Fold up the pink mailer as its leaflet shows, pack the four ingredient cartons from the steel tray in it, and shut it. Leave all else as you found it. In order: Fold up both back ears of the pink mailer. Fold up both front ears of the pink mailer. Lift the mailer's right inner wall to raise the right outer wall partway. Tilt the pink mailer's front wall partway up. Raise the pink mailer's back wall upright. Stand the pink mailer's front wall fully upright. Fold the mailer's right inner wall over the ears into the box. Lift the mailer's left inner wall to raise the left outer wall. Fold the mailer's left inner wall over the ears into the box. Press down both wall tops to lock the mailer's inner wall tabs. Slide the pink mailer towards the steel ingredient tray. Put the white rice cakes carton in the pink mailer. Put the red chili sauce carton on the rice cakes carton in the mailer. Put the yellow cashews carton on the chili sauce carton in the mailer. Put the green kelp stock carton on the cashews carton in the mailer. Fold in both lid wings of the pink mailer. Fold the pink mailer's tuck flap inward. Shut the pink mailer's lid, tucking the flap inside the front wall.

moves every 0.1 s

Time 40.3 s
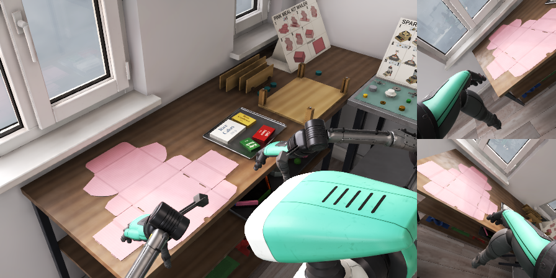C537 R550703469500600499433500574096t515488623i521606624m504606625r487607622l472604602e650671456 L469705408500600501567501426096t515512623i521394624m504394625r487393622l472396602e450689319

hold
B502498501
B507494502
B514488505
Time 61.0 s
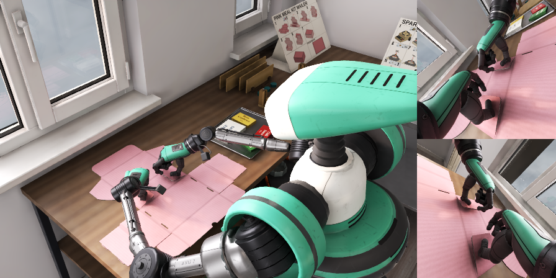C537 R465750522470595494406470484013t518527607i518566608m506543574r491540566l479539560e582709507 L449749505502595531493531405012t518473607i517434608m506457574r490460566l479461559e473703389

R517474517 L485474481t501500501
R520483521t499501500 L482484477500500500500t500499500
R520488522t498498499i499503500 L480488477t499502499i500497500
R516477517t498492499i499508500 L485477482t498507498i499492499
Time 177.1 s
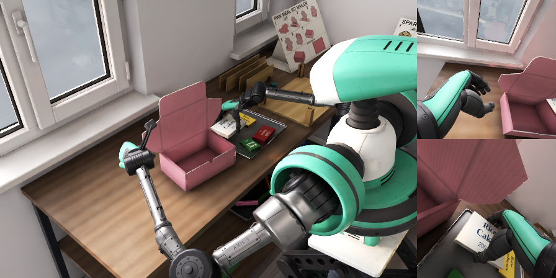C537 R523741588493600504419493557084t515497625i521596626m504596626r487595622l472593608e629696551 L456701495536567565587500451025t515473624i521433625m504433625r487432622l472430609e497688376

R500478499t499511501
hold
R500499500
hold
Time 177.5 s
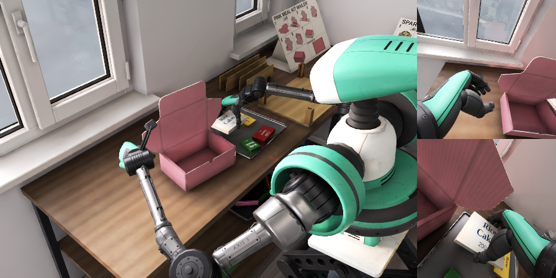C537 R523737588493600504419492558084t515497625i521596626m504595626r487595622l472593608e629695552 L456701495536567565587500451025t515473624i521433625m504433625r487432622l472430609e497688376

R503497497
R516490479501502500500
R529481460501506500500
R528473448500513500500
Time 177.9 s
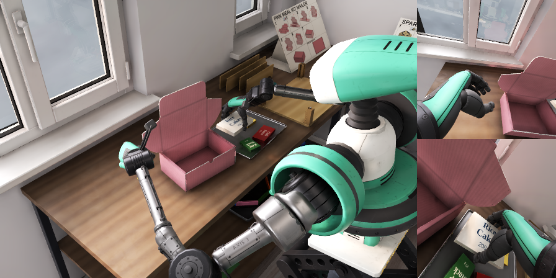C537 R530732578493600505422492562084t515496625i521596626m504595626r487595622l472593608e637695552 L456701495536567565587500451025t515473624i521433625m504433625r487432622l472430609e497688376

R516470446499519500500e502500500
R487479448499514499500
R461491451500506499500
R446498452
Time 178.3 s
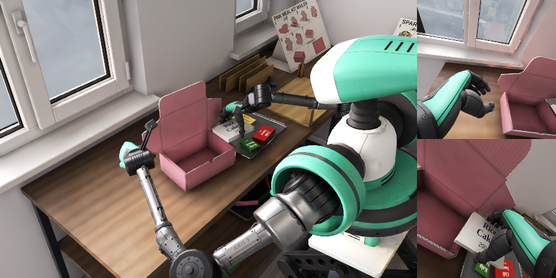C537 R522726557494600506433492574084t515496624i521596626m504595626r487595622l472593608e628698551 L456701494536567565587500451025t515473624i521433625m504433625r487432622l472430609e497688376

R444500452
R445499452499500500500e437503478
R448502455e443499476
R458516467e460502477
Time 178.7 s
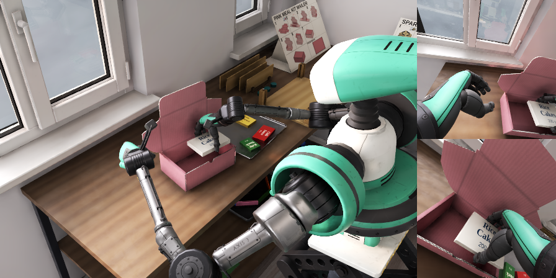C537 R500727538495600505433492574084t515496624i521596626m504595626r487595622l472593608e602700542 L456701494536567565587501451025t515473624i521433625m504433625r487432622l472430609e497688376

R472533480e478508480
R485545494e494512485
R494549501e502513489
R499542503e505511493
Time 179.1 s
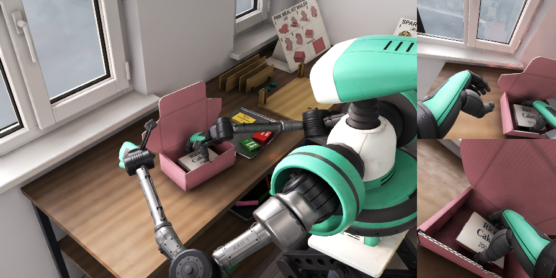C537 R494745536495600505433492574084t515496624i521596626m504595626r487595622l472593608e597704535 L456701495536567565587501451025t515473624i521433625m504433625r487432622l472430609e497688376

R501531502t499508501i500496500m500497500r501499500
R501517501t500503500i500499500m500499500r500499500
Rt500499500i500501500m500501500r500501500
Ri500502500m500502500r500502500l500502499
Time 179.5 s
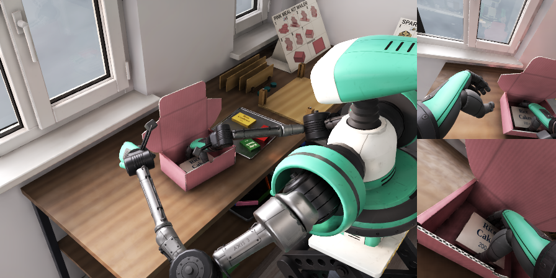C537 R493749536494600505433492574087t514495624i521597626m504596626r487596622l472593608e597706534 L456701494536567565587501451025t515473624i521433625m504433625r487432622l472430609e497688376

Rt500498500i500502500m500502500r500502500
Ri500502500m500502500r500502500l500502499
Rt500496500i500502500m500503500r500503500l500502499
Rt501496499
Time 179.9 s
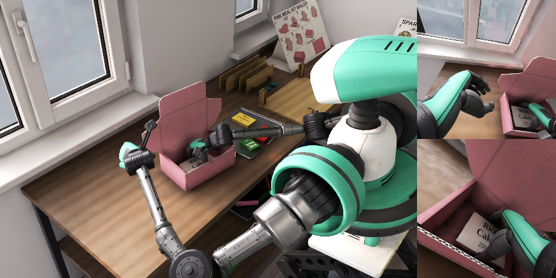C537 R493750536494600505433493574092t514493624i521600626m504600626r487599622l472596606e597706534 L456701494536567565587501451025t515473624i521433625m504433625r487432622l472430609e497688376

Rt501496499l501500500
Rt501496499
hold
Rl500501500
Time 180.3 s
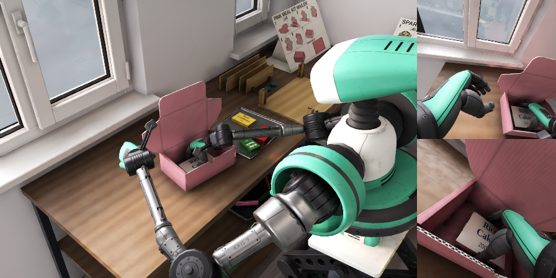C537 R493750536494600505433492574093t515492624i521600626m504600626r487600622l473596606e597706534 L456701494536567565587501451025t515473624i521433625m504433625r487432622l472430609e497688376

R503500499t501497499
R504480498l499502499
R505457497t501502501i500498500m500498500r500498500l500499500
R507443500t500510501i499500500m500492500r500492500l500495502e498484513
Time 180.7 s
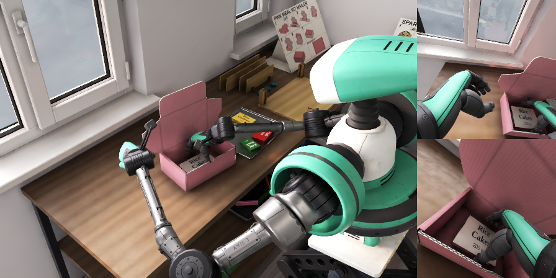C537 R495738535494600505433492574092t516492624i521599626m504599626r487598622l473594607e597705535 L456701494536567565587500451025t515473624i521433625m504433625r487432622l472430609e497688376

R513446505t500514501i500501500m500489500r500489500l500495502
R527463519t499511500m500495500r500496500
R540483532t499502500m500495500r500496500l499500500
R548495540t499500500m500500499r500501500l499503499
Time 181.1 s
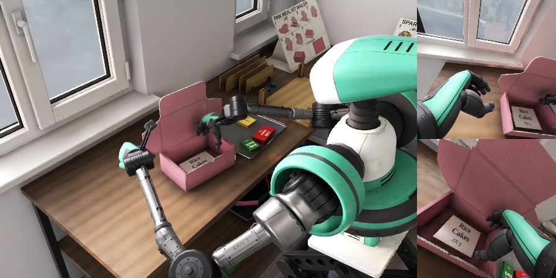C537 R507726544494600505433492574077t515503625i521601626m504590625r487590622l473589609e605701543 L455701494536567565587500451025t515473624i521433625m504433625r487432622l472430609e497688376

R550497542t500503500i500498501m500499500r500499500l499503499e553495523
R550498542t500500499i500499500m500498500r500498500l500501500e555490520
R549499541501499499500t500502499i500493499r500498500e556487516
R548503540501495500500t500501500i500491499e559484512
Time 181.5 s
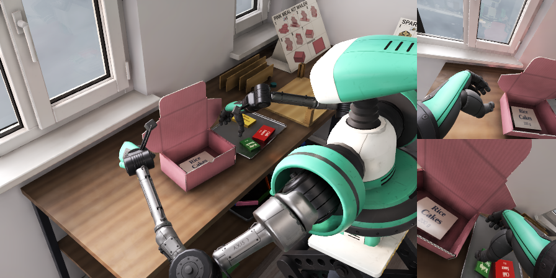C537 R525725559494600506433492574073t515504624i521597626m504588625r487589622l473590609e628698551 L456700494536567565587501451025t515473624i521433625m504433625r487432622l472430609e497688376

R547508540500491500500i500491499e561479508
R547511541500488500500t500505500i500502500m500499500e560473504
R547512541500486500500t500501500i500498500m500501500
R547514540500485499500t500499500i500497500m500501500
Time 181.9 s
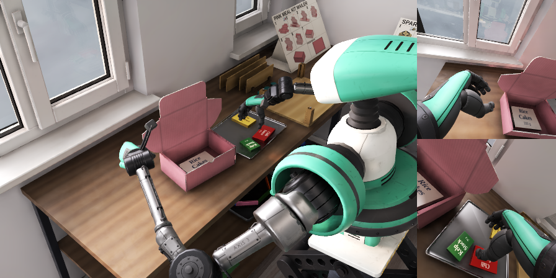C537 R548731578493600504420492560066t515508624i521590625m504588625r487589622l473590609e653687552 L456701494536567565587501451025t515473624i521433625m504433625r487432622l472430609e497688376

R543513537500486500500
R527508524500492500500
R510503510500497500500
hold
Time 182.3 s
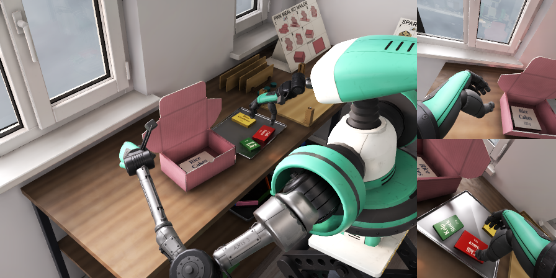C537 R557734586493600504414492551067t515506624i521588625m504588625r487589622l473590609e664678551 L456701494536567565587501451025t515473624i521433625m504433625r487432622l472430609e497688376

R499499499
R500502499
R501515499
R501529499
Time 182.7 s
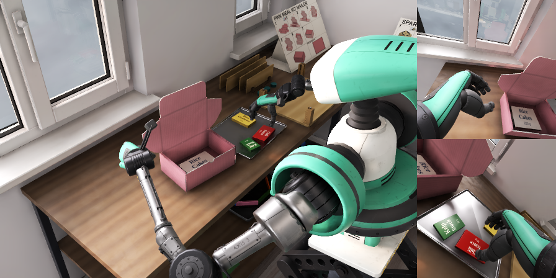C537 R557737586493600503414492551067t515506624i521588625m504588625r487589622l473590609e664679551 L456701494536567565587501451025t515473624i521433625m504433625r487432622l472430609e497688376

R501534499
R501529500
R499518500
R498508502
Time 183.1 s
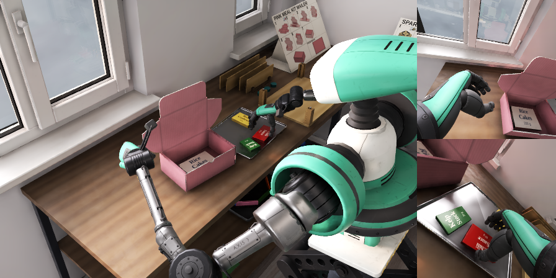C537 R557747586493600504414492551068t514505624i521588625m504588625r487589622l473590609e662683550 L456701494536567565587501451025t515473624i521433625m504433625r487432622l472430609e497688376

R495503503
R494503504
R498502501t501503500
R503502498t501504500
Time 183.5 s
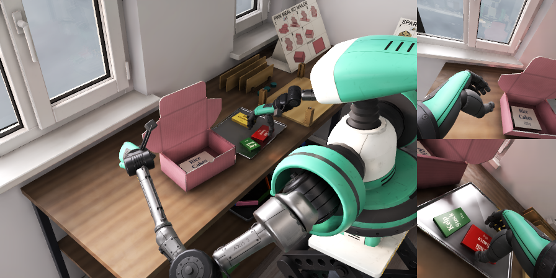C537 R556748586493600503414493551069t515504624i521588625m504588625r487589622l473590609e661685550 L456701494536567565587501451025t515473624i521433625m504433625r487432622l472430609e497688376

R504506498t501505500
R502509499t501504501
R501507500
Rt500500501
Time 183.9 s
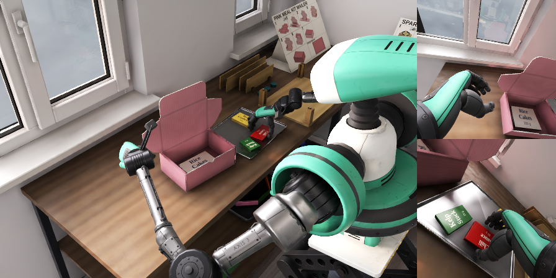C537 R557750586493600504414492551066t515507625i521588625m504588625r487589622l473590609e661685550 L456701494536567565587501451025t515473624i521433625m504433625r487432622l472430609e497688376

hold
Rt500502500i500497500m500497500r500498500l500497500
Rt500507499i500491500m500492500r500492500l500492500
Rt500509499i500488500m500488500r500488500l500488500
R500503500t500511500i500490500m500489500r500489500l499495500
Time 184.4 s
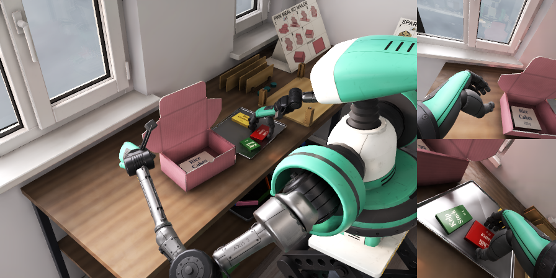C537 R557750586493600503414493551055t515510624i521579625m504581625r487581622l473581609e661685550 L456701494536567565587501451025t515473624i521433625m504433625r487432622l472430609e497688376

Rt500510500i500499500m500495500r500495500l500495500
Rt500503500i500499500m500501500r500496500l500496500
Rt501507500i500497500m500500499
Rt501512499i500494499m500498499
Ri500494499
Rt501514499i500493499m500497500l500498500
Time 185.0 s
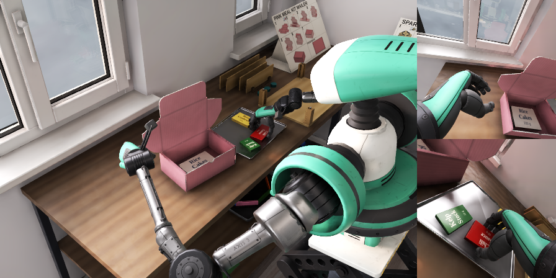C537 R557750586493600503414493551051t515511624i521577625m504577625r487575622l473575609e661685550 L456701494536567565587501451025t515473624i521433625m504433625r487432622l472430609e497688376

R500501500m500496500r500498499
R500490500
R500478500
R500468500t500513499
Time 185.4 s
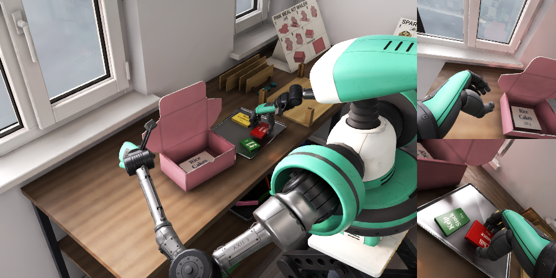C537 R557744586493600503414493551050t515512624i521577625m504577626r487574621l473574609e662683550 L456701495536567565587500451025t515473624i521433625m504433625r487432622l472430609e497688376

R500469500
R500479500
hold
hold
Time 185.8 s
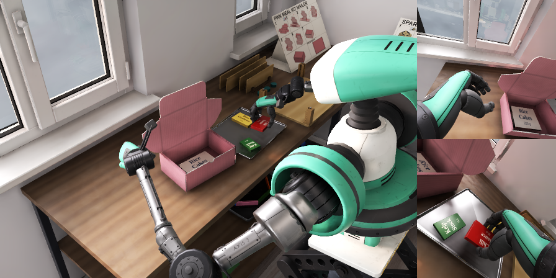C537 R557738586493600504414492551050t515512624i521577625m504577626r487573621l473574609e663680551 L456701494536567565587501451025t515473624i521433625m504433625r487432622l472430609e497688376

hold
R482487485500501500500
R463476470500502500500e473517506
R451473461500509500500
